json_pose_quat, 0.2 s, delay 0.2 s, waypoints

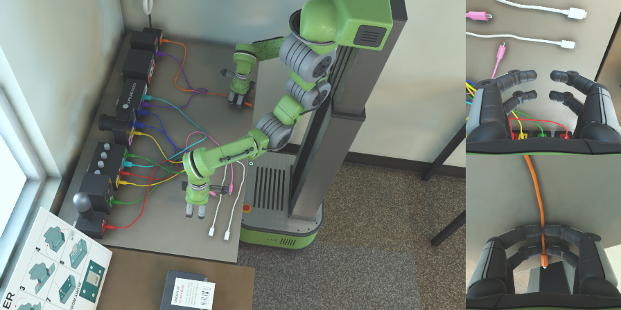R 244 -77 -2, 0 0 -100, -35 -94 0, 0, tips 19 -8 131, 18 7 132, -18 10 131, -18 -10 131. L 329 451 74, 0 0 -100, 0 100 0, 18, tips 18 17 131, 18 -17 131, -18 -17 131, -18 17 131. Base. Camera 240 1101 1337, 0 -57 -82, -99 -11 8
{"right": {"position": [0.244, -0.077, -0.002], "rotation": [0.000, -0.984, 0.179, -0.001], "gripper": 0.000, "thumb": [0.019, -0.008, 0.131], "index": [0.018, 0.007, 0.132], "middle": [-0.018, 0.010, 0.131], "ring": [-0.018, -0.010, 0.131]}, "left": {"position": [0.329, 0.451, 0.074], "rotation": [0.001, 0.000, 1.000, -0.002], "gripper": 0.018, "thumb": [0.018, 0.017, 0.131], "index": [0.018, -0.017, 0.131], "middle": [-0.018, -0.017, 0.131], "ring": [-0.018, 0.017, 0.131]}, "base": [0.000, 0.000, 0.000]}

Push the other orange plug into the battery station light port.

{"right": {"position": [0.244, -0.078, -0.004], "rotation": [0.001, -0.984, 0.179, -0.001], "thumb": [0.019, 0.004, 0.122], "index": [0.018, -0.012, 0.118], "middle": [-0.018, -0.010, 0.118], "ring": [-0.018, 0.010, 0.118]}, "left": {"rotation": [0.000, 0.002, 1.000, 0.004], "middle": [-0.018, -0.017, 0.130], "ring": [-0.018, 0.018, 0.131]}, "base": [0.000, -0.001, 0.000]}
